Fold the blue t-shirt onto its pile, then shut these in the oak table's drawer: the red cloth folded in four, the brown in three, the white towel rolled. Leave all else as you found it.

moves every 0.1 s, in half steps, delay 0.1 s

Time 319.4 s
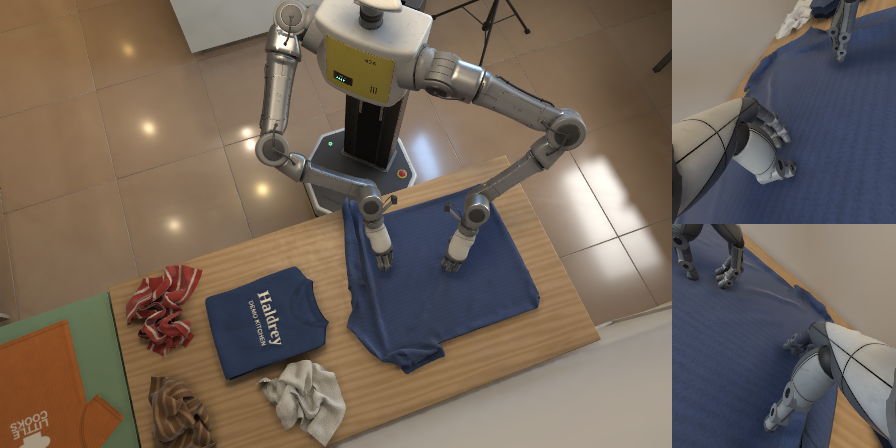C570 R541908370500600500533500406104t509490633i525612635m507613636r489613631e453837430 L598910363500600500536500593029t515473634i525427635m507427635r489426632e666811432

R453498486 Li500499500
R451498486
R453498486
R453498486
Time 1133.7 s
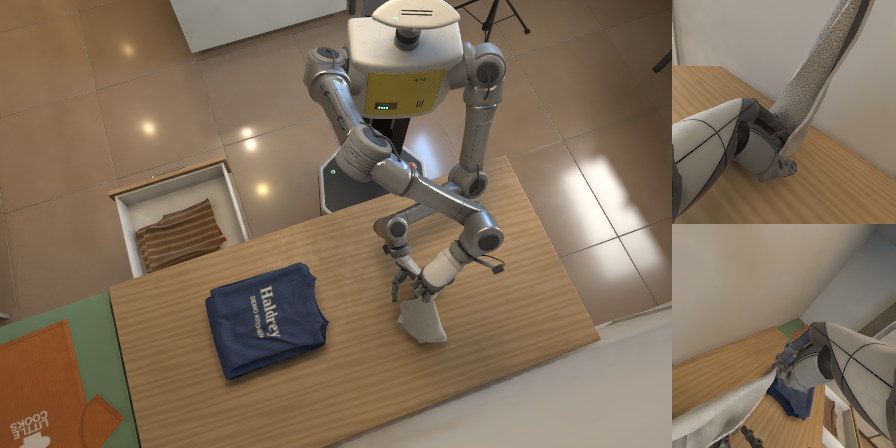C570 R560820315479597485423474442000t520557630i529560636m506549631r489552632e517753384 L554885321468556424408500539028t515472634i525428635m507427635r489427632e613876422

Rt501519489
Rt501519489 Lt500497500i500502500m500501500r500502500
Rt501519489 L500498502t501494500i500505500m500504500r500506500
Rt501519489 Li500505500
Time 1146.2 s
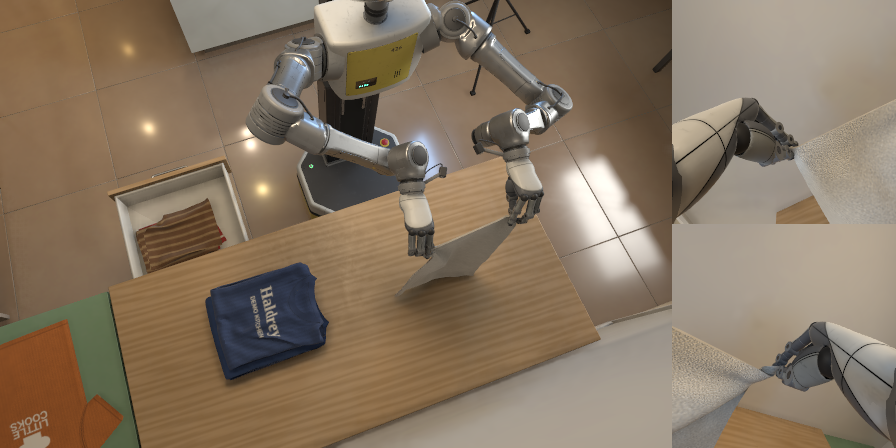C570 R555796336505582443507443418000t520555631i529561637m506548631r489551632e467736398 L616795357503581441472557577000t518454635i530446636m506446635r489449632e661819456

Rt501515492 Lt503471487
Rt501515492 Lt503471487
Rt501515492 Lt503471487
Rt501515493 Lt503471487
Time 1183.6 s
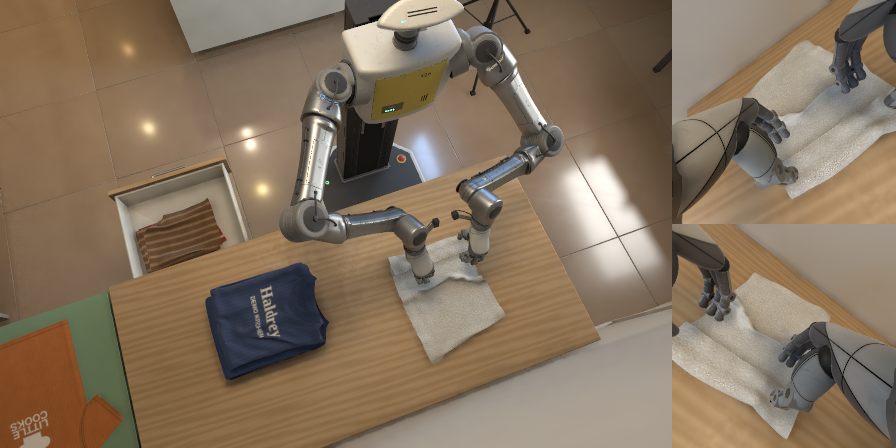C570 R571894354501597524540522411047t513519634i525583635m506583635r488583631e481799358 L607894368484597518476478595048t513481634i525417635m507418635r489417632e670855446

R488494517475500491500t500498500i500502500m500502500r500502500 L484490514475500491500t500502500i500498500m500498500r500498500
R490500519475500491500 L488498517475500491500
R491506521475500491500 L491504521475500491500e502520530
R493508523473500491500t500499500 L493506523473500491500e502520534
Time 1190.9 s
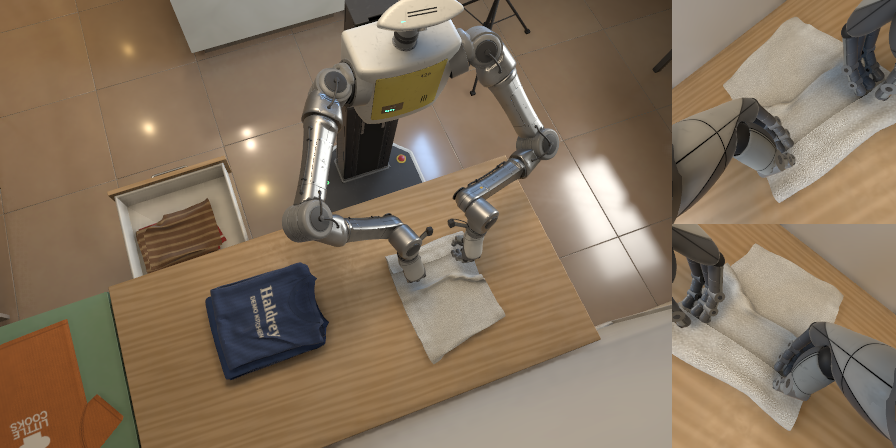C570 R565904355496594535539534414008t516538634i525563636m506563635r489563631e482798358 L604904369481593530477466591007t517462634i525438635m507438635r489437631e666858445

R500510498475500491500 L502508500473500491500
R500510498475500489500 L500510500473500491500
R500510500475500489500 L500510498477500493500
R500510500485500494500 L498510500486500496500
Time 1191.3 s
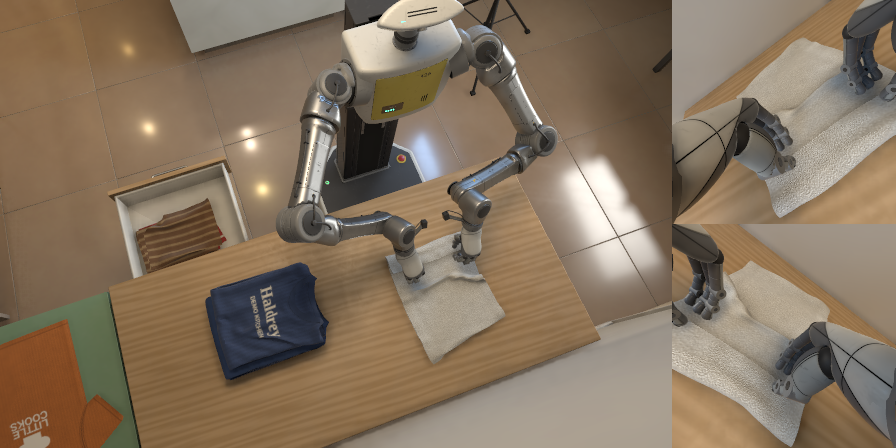C570 R566906354503599516541513410017t516534634i525567635m506567635r489568631e477807359 L605906367488599510476487596016t516466634i525433635m507433635r489432631e667861451

R500512500496500500500 L500510502
R500514502502500500500 L500510500502500500500
R500512502e508502499 L500510500
R500510502502500500500e512498497 L500510502502500502500
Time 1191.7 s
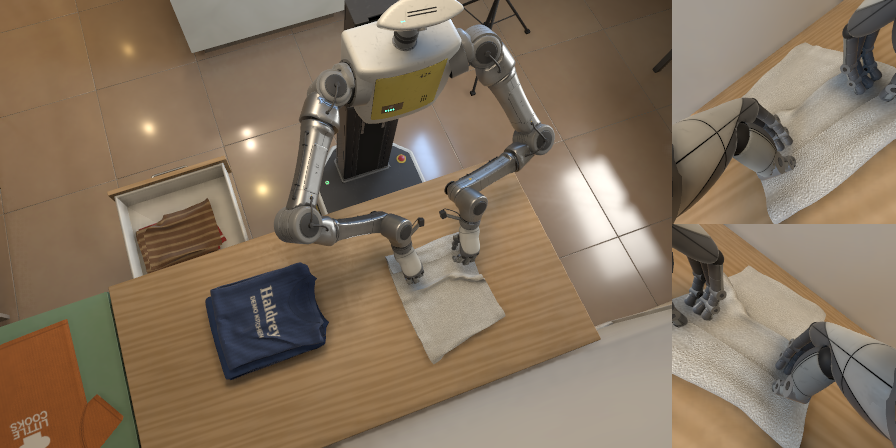C570 R566908353506599510541507409017t516534634i525567635m506567635r489568631e476812360 L605908367489599505475493597016t516466634i525433635m507433635r489432631e666863453

R500508502t500499500i500502500m500502500r500502500e508504499 L500508504t500502500i500498500m500498500r500498500
R500504504t500497499i500503500m500503500r500503500e502506500 L500506504500500500500t499504500m500497500r500497500
R497502506t500498500i500502501m500502501r500502500e498508502 L499504506r500498500
R497502508498500500500t499494500i500504500m500505501r500504500 L497504508498500498500t499507501i500495500m500494501r500496500
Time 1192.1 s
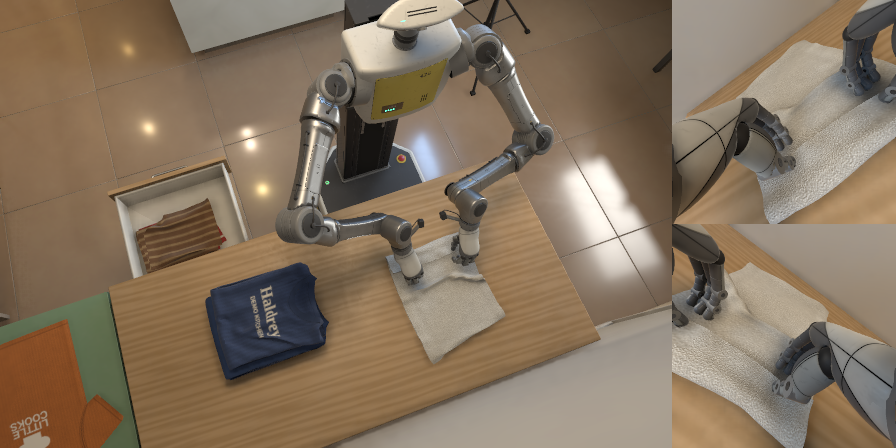C570 R566910353506599511541508409018t516534634i525568635m506568635r489569631e477812360 L605910367489599505476492597018t516466634i525432635m507432635r489431631e666864453

R497502508i500503500r500502500 L497504510t499506501r500498500
R497502510498500500500t498490501i500507500m500508501r500505500 L497504512498500500500t498510501i500492500m499491501r500495500
R497502510t499493501i500502501m500505501r500501500 L499504510t499508501i500495501r500498500
R497502508498500500500t498491500i500504500m500508500r500504500 L499504510t498511500i500493500m499491501r500496500
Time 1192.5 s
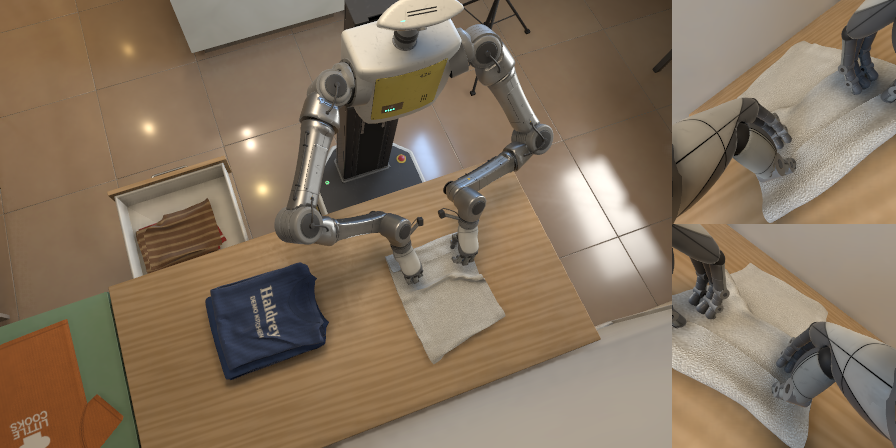C570 R566910354506599510541506409026t515530634i525572635m506572635r488573631e476813360 L604910368489599504476494597025t515469634i525427635m506428635r489427631e666864455

R497502508i500501500m500506501r500502500 L499504508500500500500r500498500
R497502510t498489500i500505500m500510501r500505500 L499504508t498512500i500492500m500490501r500495500
R497502508i500503500m500507501r500502500 L499504508498500500500
R497502508t498489500i500505500m500510501r500505500 L499504508t498512500i500492500m501488501r500494500
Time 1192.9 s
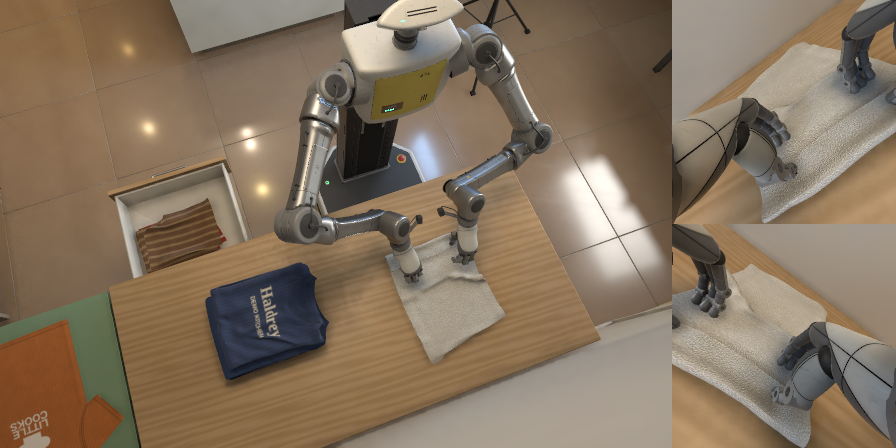C570 R565910356506599509541505409037t514524634i525576636m506577635r488577631e476814361 L604910369489599503476495597039t514477634i525421635m506423634r489423631e666865456

R497502508498500500500t499492500r500503500 L499504508i500493500m501489502
R497502508t499491500i500506500m501511501r500506500 L497504508t498510500i500492500m501487502r500494500
R497502506i500504500 L497504508t499509500i500493500m500487502r500495500
R497502506t499492500i500506500m501512500r500506500 L497504508500500498500t499509500i500493500m500486501r500494500
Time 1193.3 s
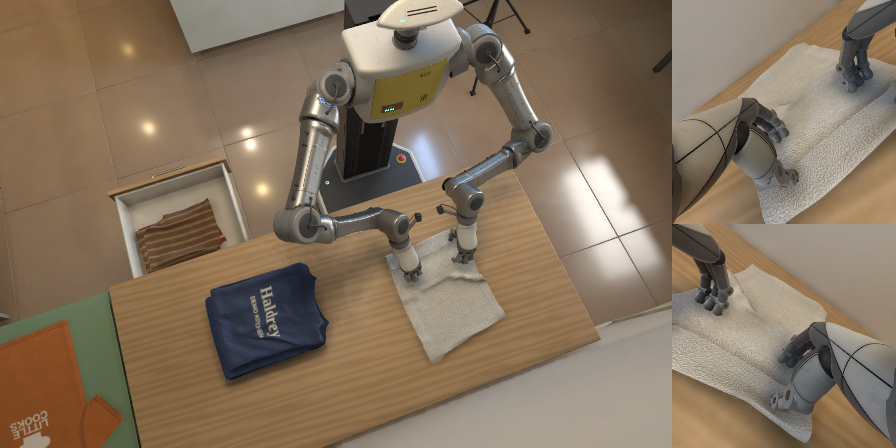C570 R565910357506600508541504409051t513515634i525581636m506584635r488582631e475815361 L604910371490599502476496597055t513486634i525413635m506416635r488417631e666865457

R497502508t499495500i500503500 L499504508t499507499i500494500m500486501r500495500
R497502508t499493500i500506500m500512500r500506500 L499504508500500500500t499506499i500495500m500487500r500496500
R497502506500500500500r500504500 L499504508t499507499i500494500m500487500r500495500
R497502506t499493500i500507500m500511501r500505500 L499504506t499503500i500498500m500494500r500497500
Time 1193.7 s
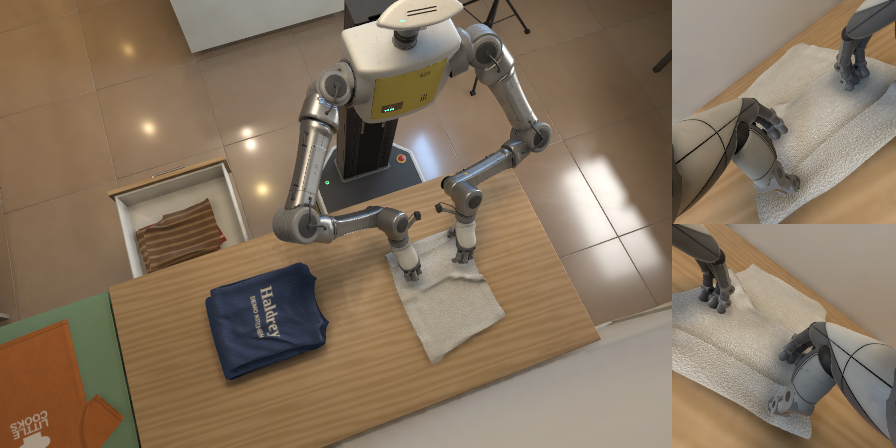C570 R564910358506600507541504409063t512510634i525587636m507591634r488588631e475815361 L603910372491600501476496597070t512493633i525406635m507407635r488411631e666866458

R497502506498500500500i500506500m500510501 L499504506t500498501i500502500m500498501r501500500
R497502506t499494499i500507499m500510500r500505500 L497504508500500500500t500498501i500501500m500500501r500498500
R497502508t500498500i500505500m499509501r500505500 L497504508t500497501i500502501m500501501r500499500
R497502508t500501500i500503500r500505500 L497504510r500498500
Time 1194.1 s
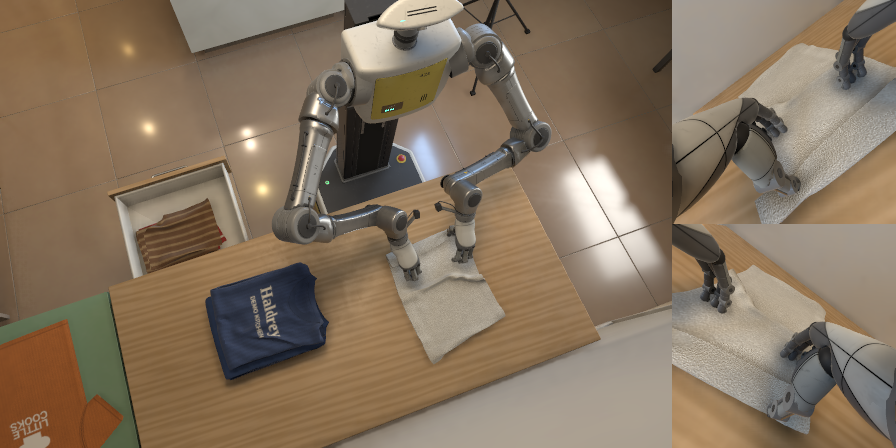C570 R564910359507600506541503409078t511503634i525595635m507599635r488593631e474816362 L603910373491600501476497597074t511494634i525405635m507403635r489408631e666866458

R497502508t500500501i500503500m499507500r500505500 L497504510t500501500i500499500m500501500r500497500
R497502508i500502500m500506500 L497504510t499506500i500496500m500498501r500493500e502498500
R497502506t500498500i500503500r500504500 L497506510t499505499i500497499m500499500r500495500e502498500
R497502506t500498499i500503500m500504500r500503500 L497504508500500500500t499509500i500495500m500496501r500494500
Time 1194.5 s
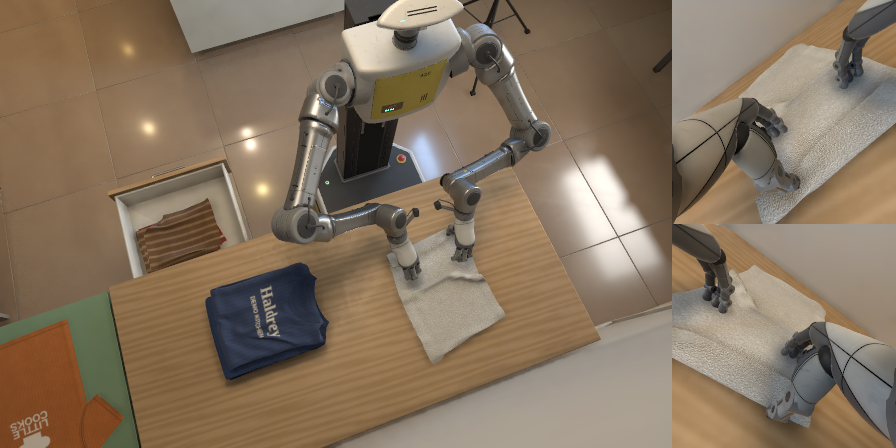C570 R563910361507600506541503409084t511502634i525599635m506606635r488600631e474816362 L602910374491600501476497597073t512492634i525403636m507402635r489404631e666866459

R497502508t500498500e502498498 L499504508t499509499i500496500m500495500r500496500
Rm500501501e504498498 L499504508t498510499
Rm500499501 Lm500496500r500498500
R500502502m500497501
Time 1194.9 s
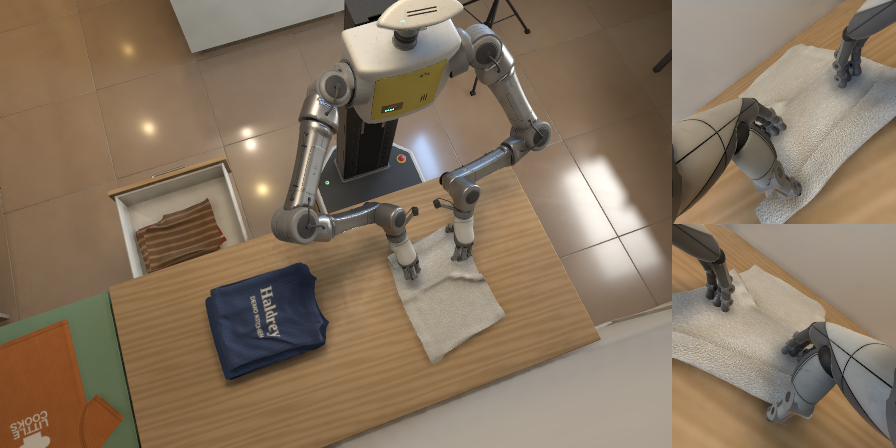C570 R563910362507600506541502409090t510500634i525602635m506609635r488603631e474816362 L602910375491600500476498597085t510500634i525398636m507398635r489398631e666867459

Rm500496501 L500504502t499504500m500497501
Rm500495501 Lt500503500
Rm500495501 Lt500501500
R500502504502500500500i500497500m500498500r500498500 Lt500499500m500499500r500501500
R496494503t501503500m500495500r500497500 Lt500493501i500503500m500502500r500505500
R494486501500500500500 Lt500487502i500506501m500504500r500506500
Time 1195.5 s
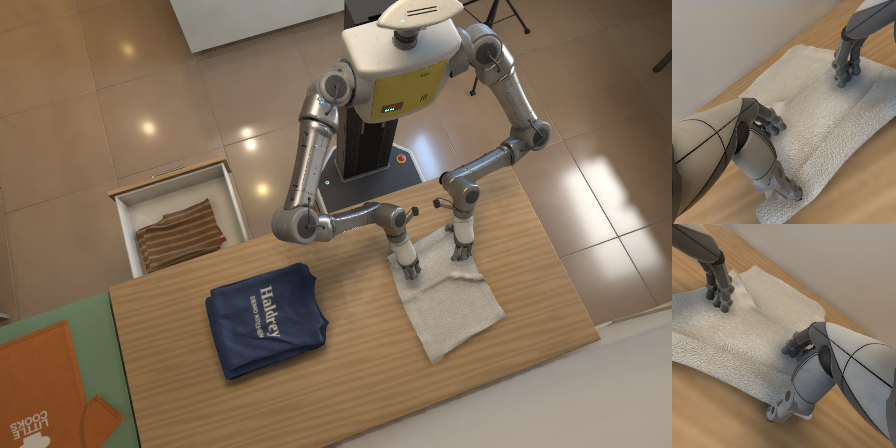C570 R563910361507600506541502409088t510500634i525602635m506606635r488602631e474816362 L602910375491600500476498597089t510503634i525398636m507398635r489397631e666867460

R494482499m500495500 Lt500487501
R494482499t500502500i500497500m500499500r500498500 Lt500491500r500503500
R496488498t500509500i500492500m500498500r500495500 Lt499497500i500501500
R500494498t500502500i500497500m500497500r500497500 Lm500503500r500503500
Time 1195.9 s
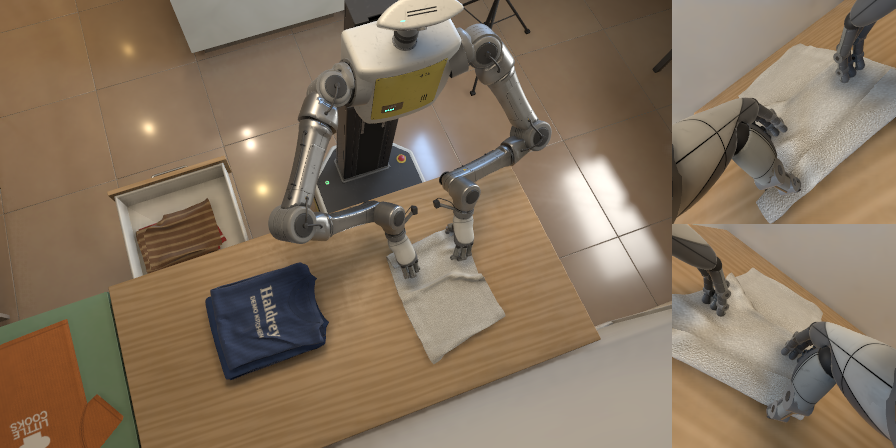C570 R562907361507600505541502409081t511503634i525599635m506601635r488599631e472814362 L602910375491600500476498597076t511493635i525403636m507400635r489403631e666867459

R502498496t501503500i500496500m500494500r500495500 Lt499501499r500503500
R502500496t501504500i500495500m500491500r500494500 Lt499502499i500500499
R502498498502500500500t501508500i500491500m500490500r500491500 Lt499503499
R502498498t502510500i500489500m500489500r500489500e506492497 Lt500501500i500501500m500503501r500502500
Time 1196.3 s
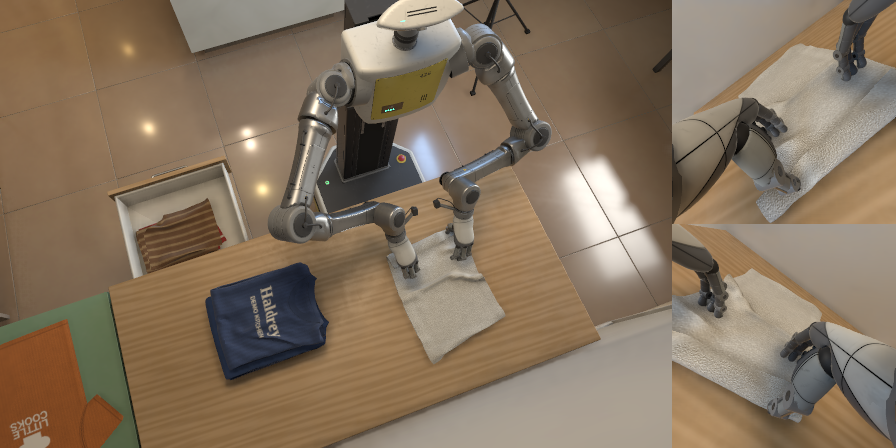C570 R562906360507600506541502409070t512508634i525592635m506595635r488593631e472814362 L602910375491600500476498597075t511494634i525403636m507402635r489406631e666867459

R500498496t502510500i500489500m500489500r500489500e506492497 Lr500503500
R500500498t502510500i500489500m500489500r500489500 Li500501500
R500500498t502509500i500489500m500489500r500489500
R502500498t502509500i500493500m500489500r500493500
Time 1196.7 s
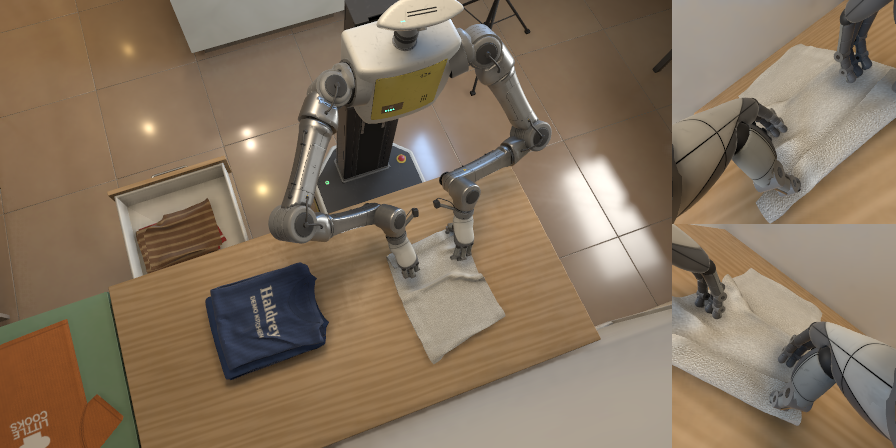C570 R562906359507600507541503409044t514520634i525579635m506582635r488580631e472812361 L602910375491600500476498597075t511495634i525403636m507403635r489409631e666867459

R502498496t501509500i500495500m500495500r500495500 Lm500502500
R502498496502500500500t500503500i500497500m500495500r500496500
R500498496t501503500 Lt500501500
R500500498t500504499i500497499m500497499
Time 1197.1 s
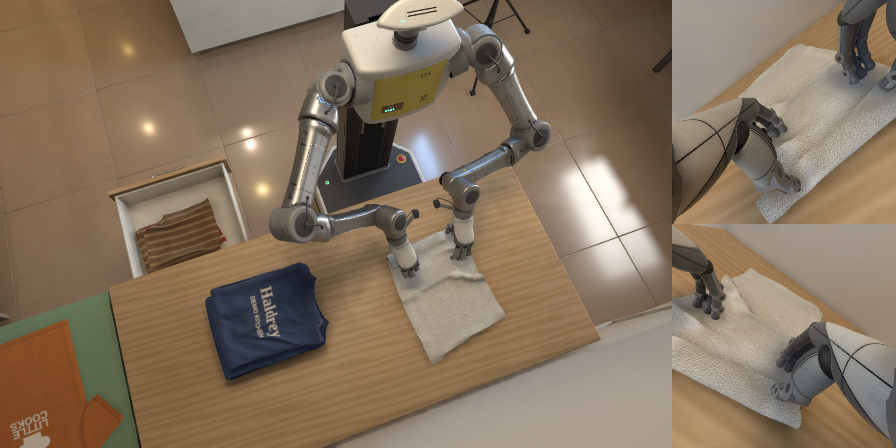C570 R563906358507600507541504409025t515530634i525571635m506572635r488572631e473812361 L602910375491600500476498597075t511495634i525404635m507403635r489409631e666867459

R502500498t501513496i499493498m500496498
R502498498t500501500i500500501m500499500
R502498496t500502500i500499500m500499500
R500500496502500500500t499494502i501504501m500502501
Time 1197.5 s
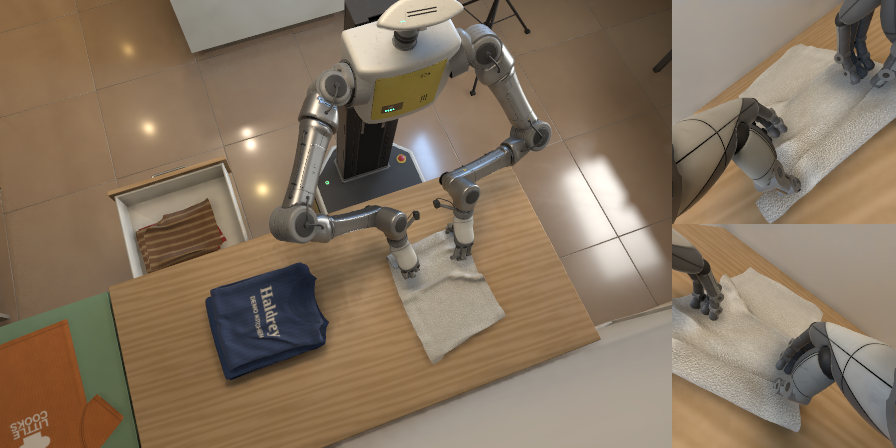C570 R563906357507599508541504409013t517538632i524566634m506568634r488570631e473812361 L602910375491600500476498597075t511495634i525404635m507403635r489409631e666867459

R500500498
R502498498i500501501
R502502500498500500500t500499500m500499500
R500508502494500499500m500499500
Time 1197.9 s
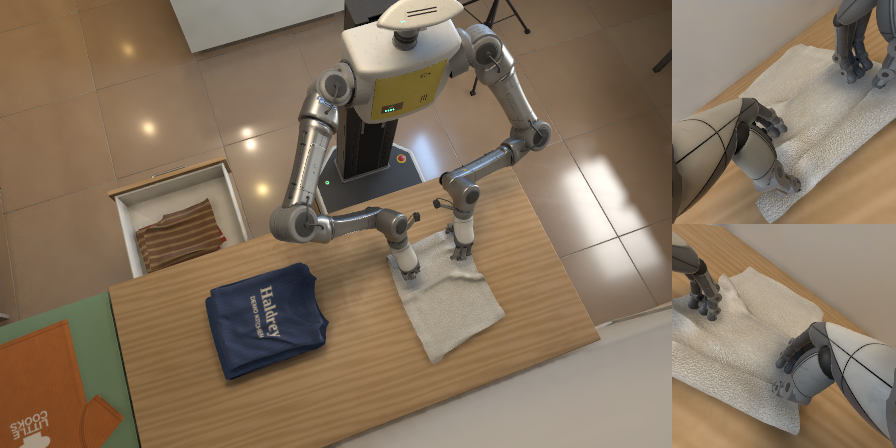C570 R563907356507599509541505409021t516532634i525569635m506570635r488570631e473812361 L602910375491600500476498597075t511495634i525404635m507403635r489409631e666867459

R498510502494500499500
R500512502494500497500
R500510502494500497500
R500510504494500497500t500498500i500503499m500502500r500502500
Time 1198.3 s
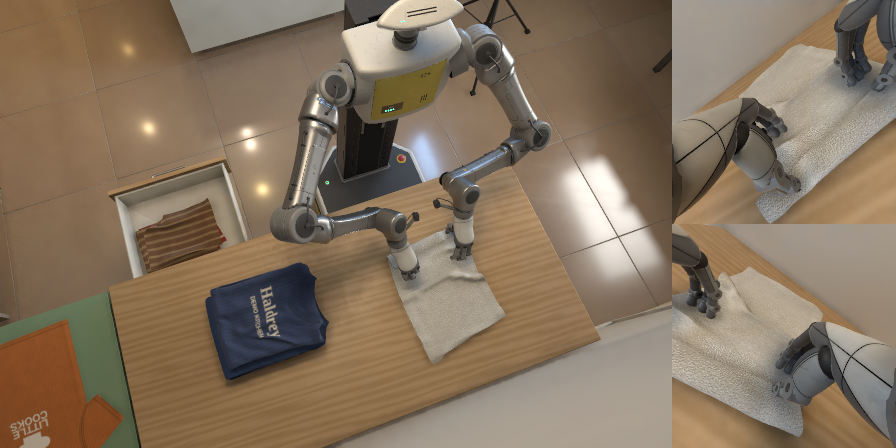C570 R563909356508600505541501409020t516532634i525568636m506569635r488570631e473815362 L602910375491600500476498597075t511495634i525404635m507403635r489409631e666867459

R500506504m500503500
R497504506
R497506508t499494501i500504500m500504500r500503500
R497504508t499493501
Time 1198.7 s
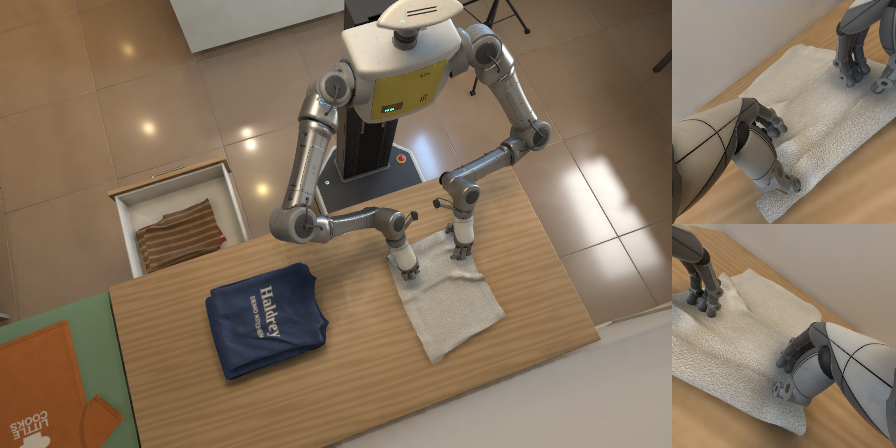C570 R563910357509600502541499409022t516533633i525571635m506571635r488572631e472817362 L602910375491600500476498597075t511495634i525404635m507404635r489409631e666867459

R497504510t498489501i500504500m500506500r500505500e506498499
R497504510t498489502i500501501m500504501r500502500e506498499
R497504510t497485502i500504501m500507501r500504500e502504500
R497504510i500502500m500503500r500502500e504506500
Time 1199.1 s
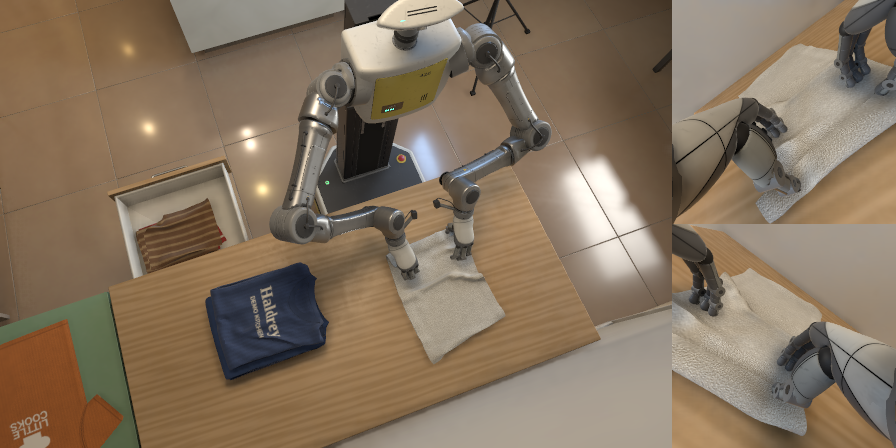C570 R563910358509600502541498409030t515529633i525575635m506576635r488576631e473816362 L602910375491600500476498597075t511495634i525404635m507404635r489409631e666866460

R497504510t497484501i500505500m500506500r500505500e502504500
R497506510t498488501i500501500m501500500r500501500e500508502
R497506510t498487500i500503500m500502500r500503500e500508502
R495506509m500500501e500506502
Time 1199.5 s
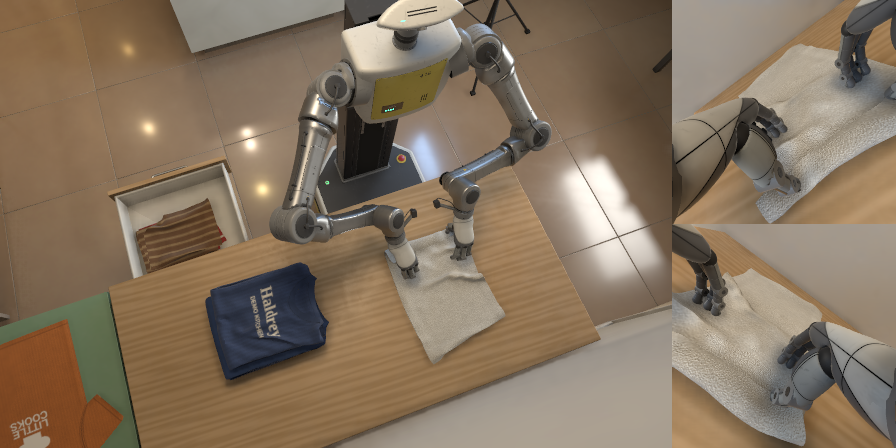C570 R563910359509600503541499409043t514521634i525579636m506581635r488580632e472816362 L602910375491600500476498597075t511495634i525404635m507404635r489409631e666867459

R495506509500500502500t498487499i500505500m500504500r500505500e500508502
R495506509t499491499i500502500m500502500r500502500e498508502
R497506510500500500500t498489499i500505500m500506500r500504500e500504500
R497504510t499492500i500503500m500505500e500508502
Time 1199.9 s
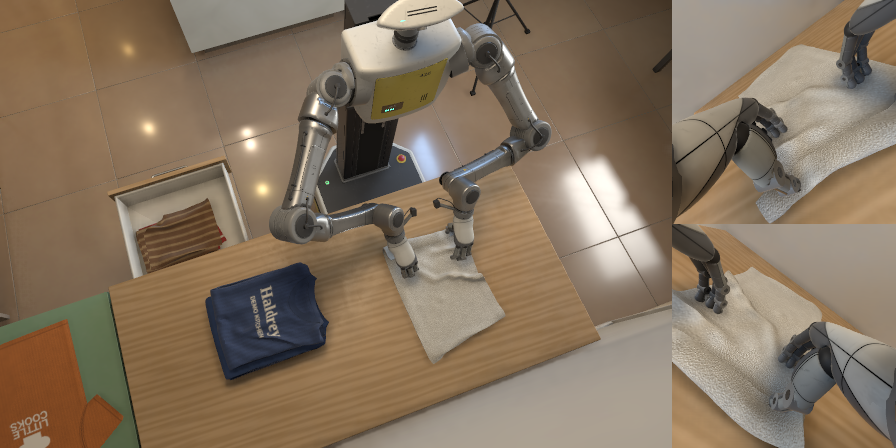C570 R562910360508600503541499409052t513514634i525583636m507582635r488583632e472817362 L602910375491600500476498597075t511495634i525404635m507404635r489409631e666867459

R497504510t498489500i500506500m500509500r500506500e498508502
R497504510t499491500i500503500r500504500
R497504510t498489499i500506500m500510500r500506500
R495504509t498488499i500506500m500511500r500506500
